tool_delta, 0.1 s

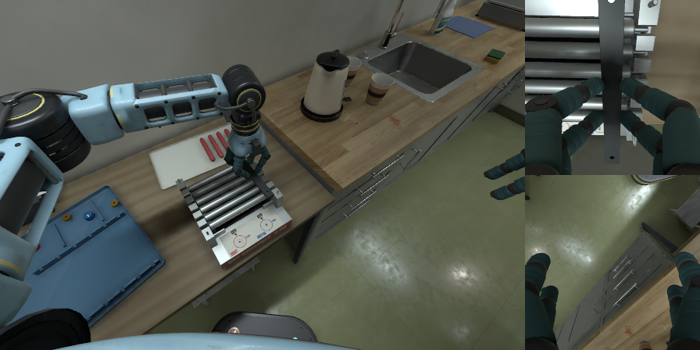R 408 277 168, 0 100 0, -96 0 29, 112, tips 19 -66 131, 19 66 131, -19 66 131, -19 -66 131. L -37 465 362, -1 100 -2, 83 2 56, 14, tips 19 14 131, 19 -16 131, -19 -15 131, -19 15 131. Base. Camera 1347, 0 81 59, 100 0 0

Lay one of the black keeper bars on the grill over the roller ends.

R500500500500500500500r500500500 L499532507499501501486t500493497i500512496m500511496r500489496 B500500500
